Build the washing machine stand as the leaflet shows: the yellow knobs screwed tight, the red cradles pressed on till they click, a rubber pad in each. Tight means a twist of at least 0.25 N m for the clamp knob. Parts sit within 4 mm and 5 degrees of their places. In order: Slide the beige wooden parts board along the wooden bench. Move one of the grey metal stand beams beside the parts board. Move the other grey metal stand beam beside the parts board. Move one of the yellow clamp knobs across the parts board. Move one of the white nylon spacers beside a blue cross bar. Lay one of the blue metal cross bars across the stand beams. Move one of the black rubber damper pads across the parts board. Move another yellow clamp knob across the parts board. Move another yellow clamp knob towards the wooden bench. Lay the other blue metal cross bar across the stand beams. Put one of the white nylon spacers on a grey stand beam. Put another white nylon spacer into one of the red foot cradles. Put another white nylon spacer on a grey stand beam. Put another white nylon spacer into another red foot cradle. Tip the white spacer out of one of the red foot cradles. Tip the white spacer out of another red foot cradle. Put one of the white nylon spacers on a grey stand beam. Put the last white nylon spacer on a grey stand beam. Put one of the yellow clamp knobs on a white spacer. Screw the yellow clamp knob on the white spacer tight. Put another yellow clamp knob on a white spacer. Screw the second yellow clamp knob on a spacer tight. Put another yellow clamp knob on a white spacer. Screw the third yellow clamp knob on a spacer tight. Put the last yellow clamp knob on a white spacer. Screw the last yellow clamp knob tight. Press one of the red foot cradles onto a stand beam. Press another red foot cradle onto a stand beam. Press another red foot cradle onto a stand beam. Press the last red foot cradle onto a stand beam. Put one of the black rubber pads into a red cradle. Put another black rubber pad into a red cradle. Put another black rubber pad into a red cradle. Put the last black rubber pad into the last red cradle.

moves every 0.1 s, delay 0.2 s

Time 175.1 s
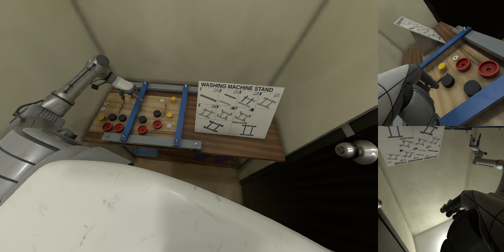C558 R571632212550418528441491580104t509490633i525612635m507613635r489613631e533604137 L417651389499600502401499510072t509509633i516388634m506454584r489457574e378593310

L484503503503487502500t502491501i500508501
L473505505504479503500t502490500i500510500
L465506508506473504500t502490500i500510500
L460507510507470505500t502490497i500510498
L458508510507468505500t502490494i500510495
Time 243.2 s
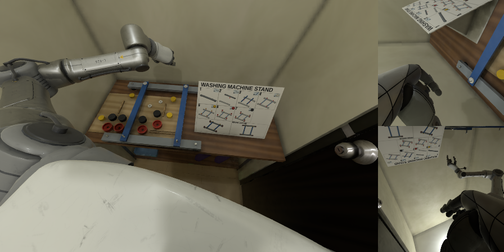C558 R571632213550418528441491580104t509490633i525612635m507613635r489613631e533604137 L470603413481564574403477495042t512489634i517409636m507453580r489456571e382567330

L485509514501475483500
L481516509498475481500
L479521503495475481500
L478524498492475481500
L477526494490475482500
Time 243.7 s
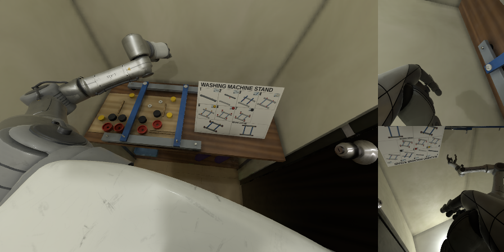C558 R571632212550418528441491580104t509490633i525612635m507613635r489613631e533604137 L462606420472570566411506455042t512489634i517409636m507453580r489456571e386585326

L477527490489476482500
L478526487488476482500
L478526484486477482500
L478525481485477483500
L478524478485477484500
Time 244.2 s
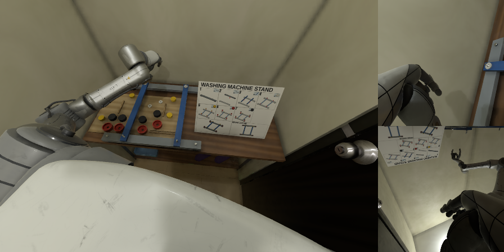C558 R571632212550418528441491580104t509490633i525612635m507613635r489613631e533604137 L451619416476589539442519421042t512489634i517409636m507453580r489456571e388599318

L480521476485478485500
L483518476486481487500
L486514478487484489500
L489510482490487492500
L494506488493492495500
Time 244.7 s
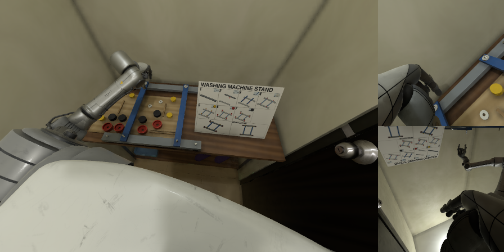C558 R571632213549418528441491580104t509490633i525612635m507613635r489613631e533604137 L442630404494599509478507403042t512489634i517409636m507453580r489456571e388608309

L498503494
L500500498499499500500
hold
hold
Li500499500
Lt499505501i499494501
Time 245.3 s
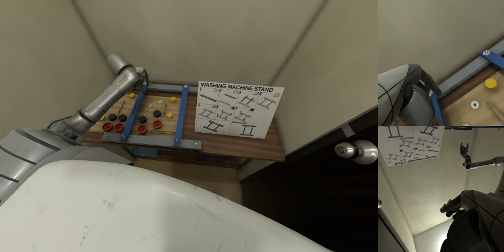C558 R571632213550418528441491580104t509490633i525612635m507613635r489613631e533604137 L439633399500600500489500401042t512489634i517409636m507453580r489456571e388610305

Lt498512501i499486500
Lt497517500i500483499
Lt498515499i501486498
Lt499509498
Li500498499
hold
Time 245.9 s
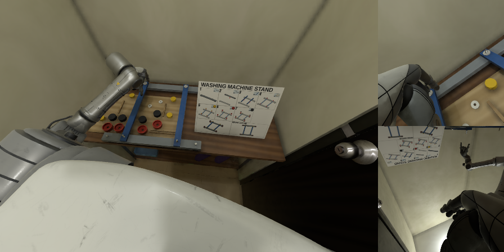C558 R571632213550418528441491580104t509490633i525612635m507613635r489613631e533604137 L439633399500600500489500401069t509507634i516390635m507453580r489456571e388610305

Lt500501500
hold
L501503500t501494501i500507501
L499513500t502490501i500511501
L497526500500501501500t502488500i500513501
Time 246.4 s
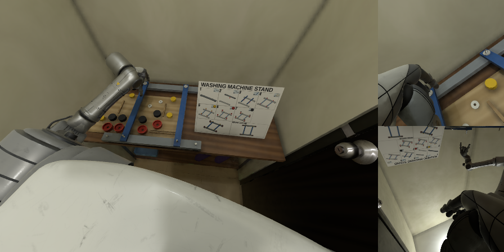C558 R571632213549418528441491580104t509490633i525612635m507613635r489613631e533604137 L439633399500600500489500401074t509511633i516388634m507453580r489456571e388610305

L494540501500502501500t502490500i500511500
L493548502t502490498i500510496
L493551501500501500500t502490494i500510492
L494544501500501500500t503490492i500510490
L495533500t502490490i500510492
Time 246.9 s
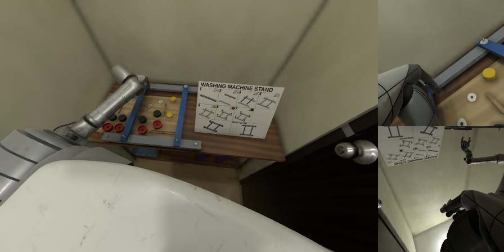C558 R571632213549418528441491580104t509490633i525612635m507613635r489613631e533604137 L437648400499600500487499401048t511494633i517407634m507453580r489456571e389614301

L497521500501501500500t502490494i500504496
Li500504499
Lt500500499i500503500
hold
L501499499t500501500
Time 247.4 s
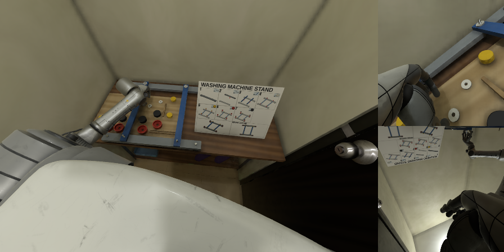C558 R571632213549418528441491580104t509490633i525612635m507613635r489613631e533604137 L435664401500600499485499401026t515478623i517419623m507453580r489456571e392618297

Lt500497500
Lt501496500
Lt500498499i501503499m500500499
L501503500t500499500i500501500m499500500
L501514501t500499500
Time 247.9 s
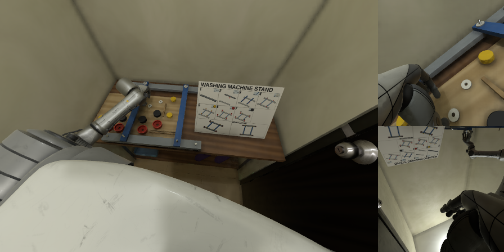C558 R571632213549418528441491580104t509490633i525612635m507613635r489613631e533604137 L435664401500600500485500401024t515478622i517422624m507453580r489456571e392618297

L501524501i500499501
L501528500i500499500
L501525499m501500500
L500518499
L501511499501500500500
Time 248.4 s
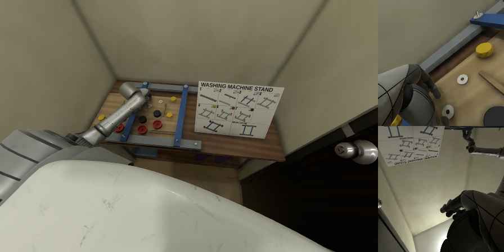C558 R571632213550418528441491580104t509490633i525612635m507613635r489613631e533604137 L435672401500600499485499401022t515476622i517423624m506453580r489456571e395621296

hold
hold
hold
hold
Lt500496501i500503501
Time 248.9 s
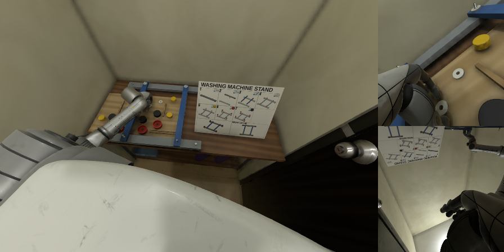C558 R571632213549418528441491580104t509490633i525612635m507613635r489613631e533604137 L435677401500600501485501401022t515476622i517423623m507453580r489456571e396623296

Li501504501
Lt501495500
Lt501495500i501505500
Lt501495500i501505500
Lt501495500i501505500
Lt501495500i501505500
Lt501495500i500505500
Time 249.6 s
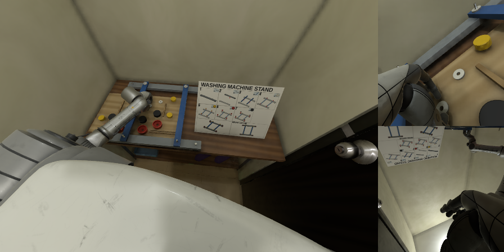C558 R571632213550418528441491580104t509490633i525612635m507613635r489613631e533604137 L435677402500600501485501401015t516470623i517425624m507453580r489456571e396623296

Lt501495500i500505500
Lt501495500i501506500
Lt500498499i500503499
Lt500496498i501506498m500500497r500500498
Lt500496498r500500497
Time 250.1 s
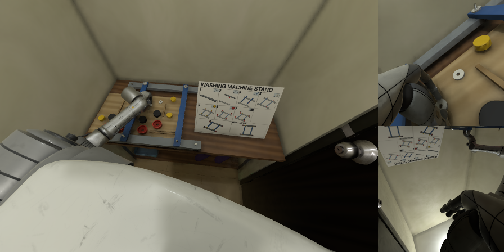C558 R571632213550418528441491580104t509490633i525612635m507613635r489613631e533604137 L435677402500600501485501401008t517464623i517427624m507453580r489456571e396623296

Lt500495498m500500496r500500497
L500499498m500500497r500500497
L500495498m500500497r500500497
L500491499i501506498m500500497r500500497
L500488500
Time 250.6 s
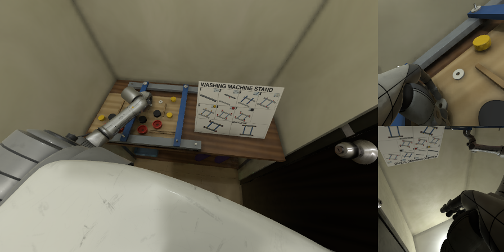C558 R571632213550418528441491580104t509490633i525612635m507613635r489613631e533604137 L435677401500600501485501401007t517464622i518427624m507453576r489456568e396623296

L501484499m500500497r500499497
L501480498
L498476493500501500500t500495499m500499497
L493475485500502500500t500495499r500499499
L488480475500503500500
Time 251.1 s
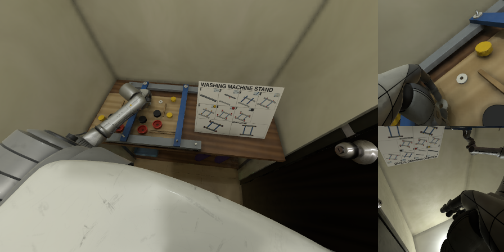C558 R571632213550418528441491580104t509490633i525612635m507613635r489613631e533604137 L435671401500600501485501401007t517463622i518428624m507453571r489456563e394621296

L485487469499504500500
L484492466499504500500
L483494465500505500500
L484495465500505500500
L484494465499505500500
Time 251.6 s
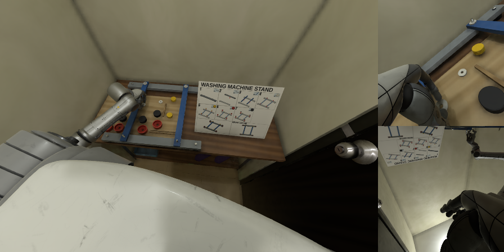C558 R571632213549418528441491580104t509490633i525612635m507613635r489613631e533604137 L428662389499600501480500402007t517464623i518428623m507452570r489455562e383616286

L484494465499505500500
L484495465499505500500
L484495465500504500500
L484495465500504500500
L485495465499504500500
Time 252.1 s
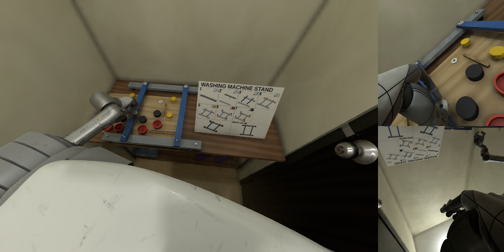C558 R571632213549418528441491580104t509490633i525612635m507613635r489613631e533604137 L419660371499600501471500404007t517464623i518428623m507452570r489455562e372608269

L485494466499504500500
L485495466499504500500
L485495466499503500500
L486495468500503500500
L488495471500503500500
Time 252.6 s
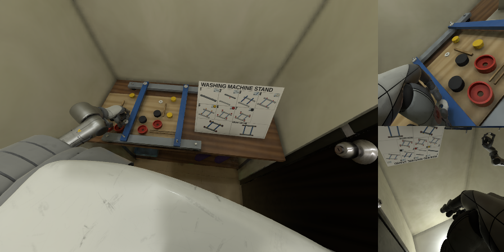C558 R571632213549418528441491580104t509490633i525612635m507613635r489613631e533604137 L411657353499600501465500406007t517464623i518428623m507452570r489455562e364596251

L491497477
L494498483499502500500
L497499491
hold
hold
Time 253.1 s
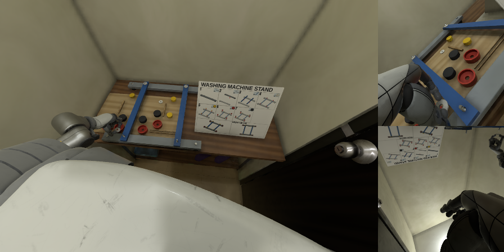C558 R571632213549418527441491580104t509490633i525612635m507613635r489613631e533604138 L405655340500600501460501408007t517464623i518428623m507452570r489455562e361586238

hold
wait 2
L501500501
L501500502
hold
hold
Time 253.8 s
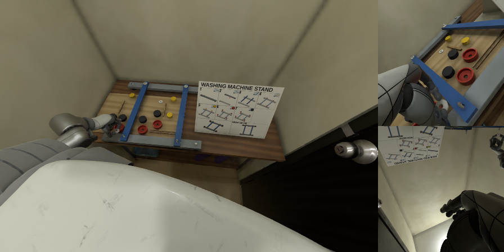C558 R571632213549418528441491580104t509490633i525612635m507613635r489613631e533604138 L404655339500600500460500408007t517464623i518428623m507452570r489455562e361585238

Lt501494498i501504499
L502499500
L506501498499500497500
L511503495497500493500
L513504494495500490500
L513505494495500490500
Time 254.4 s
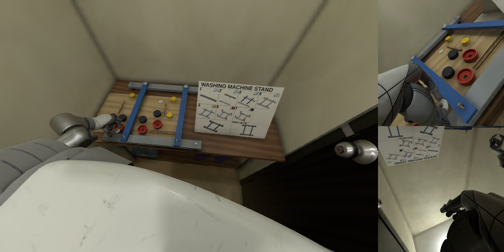C558 R571632213549418528441491580104t509490633i525612635m507613635r489613631e533604138 L405655339501600500460500408007t517463623i518428624m507452570r489455562e360585238

L510507496497500493500
L506509497
L503510499
L502509500
L501509501
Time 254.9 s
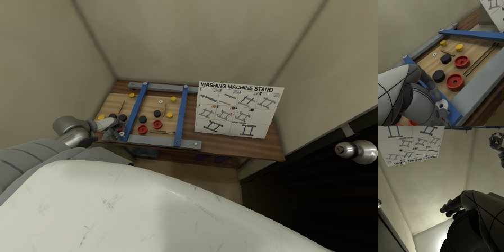C558 R571632213549418528441491580104t509490633i525612635m507613635r489613631e533604137 L411659336514599494460500408007t517463623i518428624m507452570r489455562e360583239

L501509501
L501509501
L501507500
L501505500
hold
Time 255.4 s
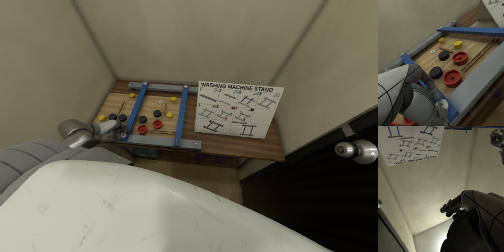C558 R571632213549418528441491580104t509490633i525612635m507613635r489613631e533604137 L411664336514599494460500408007t517463623i518428624m507452570r489455562e361586240

hold
hold
Lt500497499i500503499
Lt500499500i500501500
Lt500501500i500499500
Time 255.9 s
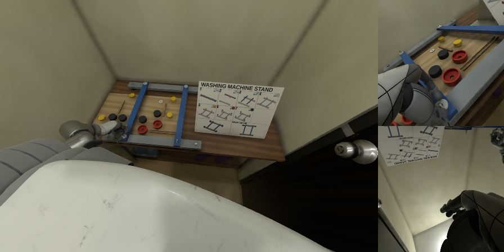C558 R571632213549418528441491580104t509490633i525612635m507613635r489613631e533604138 L411665335514599494460500408007t517463623i518428624m507452570r489455562e361587240

hold
Lt500502500i500498500
Lt499506500i499496500m500501504r500501503
Lt498510500i499494500m500501506r500501505
Lt498511500i499493500m500500507r500501506
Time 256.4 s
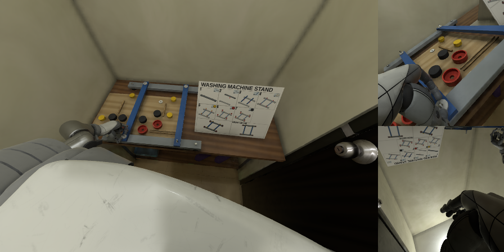C558 R571632213549418528441491580104t509490633i525612635m507613635r489613631e533604137 L411665335514599494460500408009t517464623i518427624m507452570r489455562e361587240

Li499496500m500500506r500501505
Li500499500r500501504
L502498501i500502500m500500503
L502493501i500503500
L503487503
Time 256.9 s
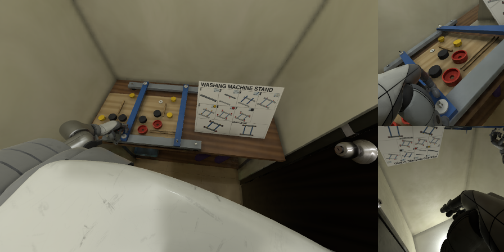C558 R571632213549418528441491580104t509490633i525612635m507613635r489613631e533604137 L411665335514599494460500408024t515476623i517419624m507453579r489457570e361587240

L505482508
L511483519500499501500
L521491536500498502500
L528500549501497503500
L532503556501497504500
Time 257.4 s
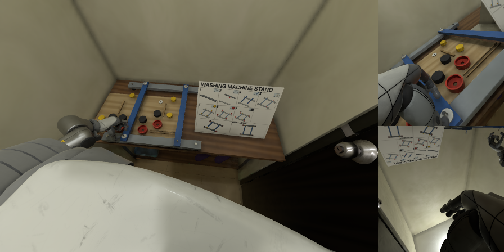C558 R571632213549418527441491580104t509490633i525612635m507613635r489613631e533604138 L413659339514599494460500408023t515476623i517422624m507453580r489457571e360586243

L533504557502497504500
L533503557502498503500
L533504556502498503500
L533503557502497504500
L533504557502497504500
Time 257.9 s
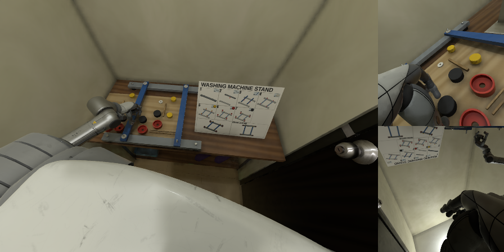C558 R571632213550418528441491580104t509490633i525612635m507613635r489613631e533604137 L428660366509600496465499406023t515476623i517422624m507453580r489457571e370605269

L533504556502497503500
L532504554502497503500
L530503551502497503500
L526502543502498503500
L519502531502498503500
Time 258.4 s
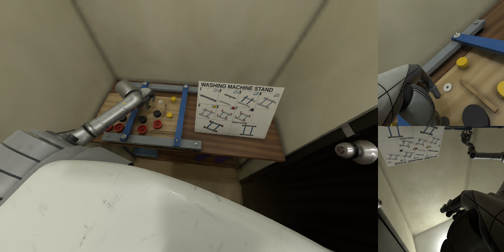C558 R571632212550418528441491580104t509490633i525612635m507613635r489613631e533604137 L444663395503600498470499405023t515476623i517422624m507453580r489457571e388615297

L512501519
L505500508
hold
hold
hold
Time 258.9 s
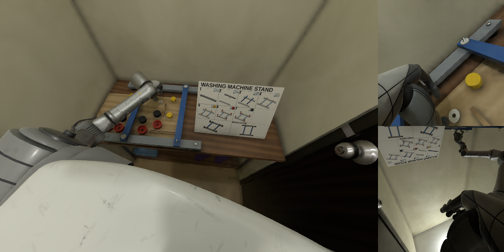C558 R571632212550418528441491580104t509490633i525612635m507613635r489613631e533604137 L452664410499600500472499404023t515476623i517422624m507453580r489457571e401617310

hold
hold
hold
L500499498
hold
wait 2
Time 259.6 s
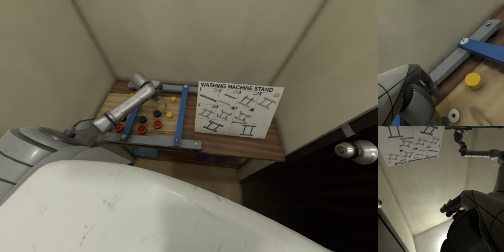C558 R571632213550418528441491580104t509490633i525612635m507613635r489613631e533604137 L452664410500600500472500404023t515476623i517422624m507453580r489457571e401617310

L501510500
L501522500
L501528499
L500525499501500500500
L500519499
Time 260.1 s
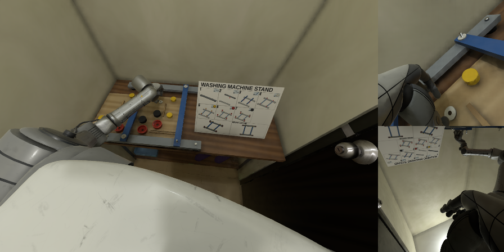C558 R571632213550418528441491580104t509490633i525612635m507613635r489613631e533604137 L452670410500600500472500404023t515476623i517422624m507453580r489457571e402618310

L500512499
L501506499
hold
hold
L501501499
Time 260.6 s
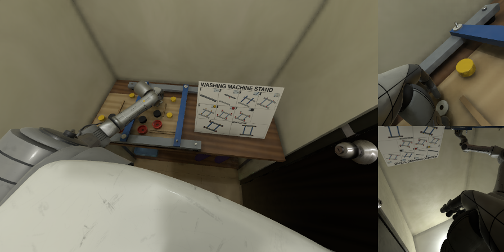C558 R571632213550418528441491580104t509490633i525612635m507613635r489613631e533604137 L452677410500600501472501404023t515476622i517423624m507453580r489457571e405621308

Lt500498500i500502500
Lt501495500i501505500
hold
Lt501495500i501505500
Lt501495500i501505500
Lt501495500
Lt501495500i501505500
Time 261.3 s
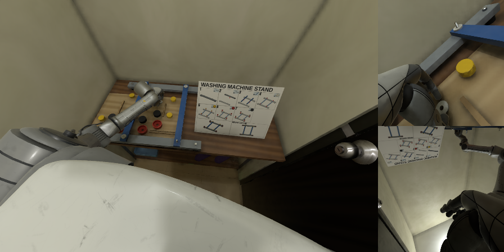C558 R571632213550418528441491580104t509490633i525612635m507613635r489613631e533604137 L452677411500600501472501404016t516471622i518426624m507453580r489457571e405621308

Lt501495500i500505500
Lt501495500i500505500
Lt500498499i500502499
Lt500496498i501504498m500500498r500500498
Lt500495498i501505498m500500496r500500497
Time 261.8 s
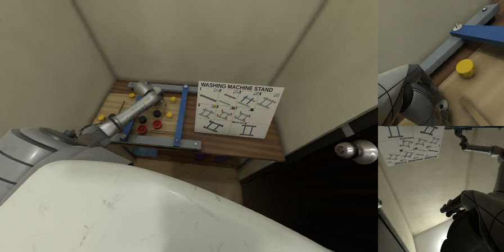C558 R571632213550418528441491580104t509490633i525612635m507613635r489613631e533604137 L452677411500600501472501404008t517465623i518429624m507453580r489457571e405621308

Li501506498r500500497
L500497499t500495499m500500497r500500497
L500493499t500495499m500500497r500500497
L501490499t500495499m500500497r500500497
L501488498500501500500t500495498m500500497r500499497
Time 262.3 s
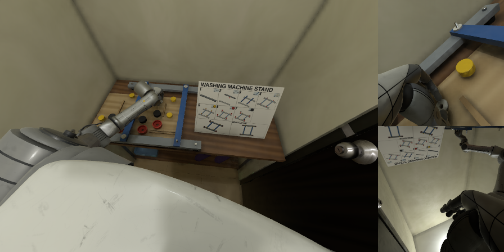C558 R571632213550418528441491580104t509490633i525612635m507613635r489613631e533604137 L452677410500600501472501404008t517465622i518430623m507453576r489457567e405621308

L503485495500503500500t500495498m500500497
L505484491500506500500
L509486483500512500500m500499497r500499498
L511490476500517500500
L513492473499520500500
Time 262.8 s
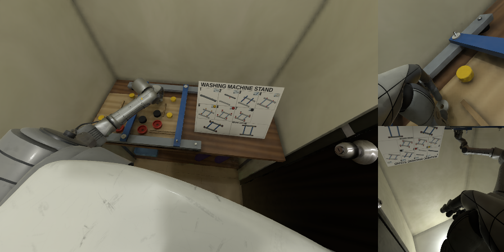C558 R571632212550418528441491580104t509490633i525612635m507613635r489613631e533604137 L453670408500600501466501406008t517465622i518430623m507453571r489456563e401619308

L514493472499520500500
L514494471499520500500
L514495471499520500500
L514494472499521499500
L514494472499521499500
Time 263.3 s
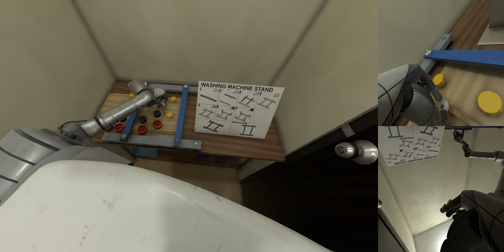C558 R571632213549418528441491580104t509490633i525612635m507613635r489613631e533604137 L460667394499600501437500423008t517465622i518430623m507452569r489455562e392613306

L514494472499521499500
L514494471499520500500
L514494472499520500500
L514494472499521500500
L515494472499521500500
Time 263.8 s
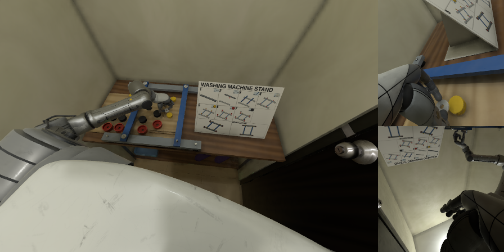C558 R571632213549418528441491580104t509490633i525612635m507613635r489613631e533604137 L467664380499600501413500450008t517465622i518430623m507452569r489455562e384605307

L515493472499520499500
L514494472499520499500
L514494472499521500500
L515494472499521500500
L515493472499521500500
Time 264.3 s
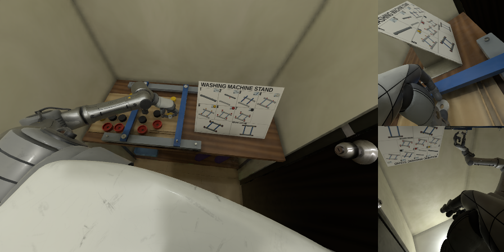C558 R571632213549418528441491580104t509490633i525612635m507613635r489613631e533604137 L474662366500600501401500484008t517465622i518430623m507452569r489455562e381598310

L515493472499520500500
L514494472499520500500
L514494472500521500500
L514494472500521500500
L515494472499520500500
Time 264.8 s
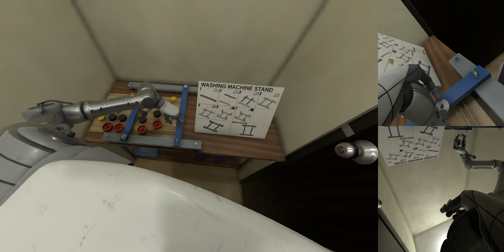C558 R571632213550418528441491580104t509490633i525612635m507613635r489613631e533604137 L481659352500600501402499521008t517465622i518430623m507452569r489455562e383594316

L515494472499520500500
L514494474499519500500
L512495477499517500500
L509496481499513501500
L507497487500509501500
